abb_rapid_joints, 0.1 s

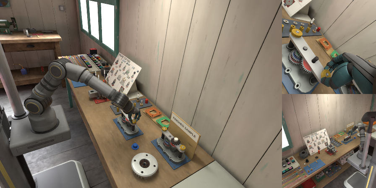R joints 34 30 -8 89 47 46 -79, 504 -257 108, 0 1 -100, 98 18 0, 18, tips 11 24 104, 20 53 104, 5 56 105. Torso joints 461. Base. Camera 110 -882 726, 49 71 -51, 85 -52 8
MoveAbsJ [33.9,29.9,-8.2,88.6,46.8,46.4,-78.9], vmax, fine, tool0;
g_MoveTo 17.9;
Set_thumb [11.2,23.8,104.0];
Set_index [19.6,52.9,104.4];
Set_middle [4.6,55.6,104.9];
Set_torso [460.9];
Set_base [0.0,0.0,0.0];

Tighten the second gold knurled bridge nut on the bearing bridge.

MoveAbsJ [29.5,26.4,-11.1,94.0,46.0,36.9,-67.9], vmax, fine, tool0;
g_MoveTo 3.2;
Set_thumb [18.2,53.8,91.0];
Set_index [18.3,40.9,100.5];
Set_middle [4.0,40.6,98.0];
Set_base [0.1,-0.1,0.0];
